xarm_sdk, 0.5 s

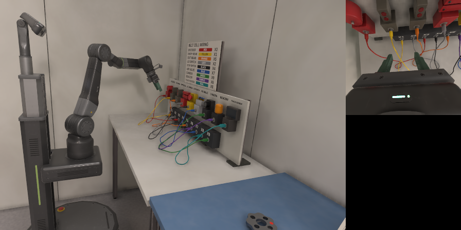R 616 262 1098, 51 0 -86, -1 -100 0, 60. Base. Camera 71 -1287 1328, 39 89 -25, 92 -38 7
arm.set_servo_cartesian([615.7, 262.1, 1098.3, -179.7, -30.3, -0.5])
arm.set_gripper_position(465)
base.move(0.0, 0.0, 0.0)

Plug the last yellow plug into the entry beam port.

arm.set_servo_cartesian([562.6, 164.0, 1145.2, -179.8, -30.1, -0.5])
base.move(0.2, 0.0, 0.0)
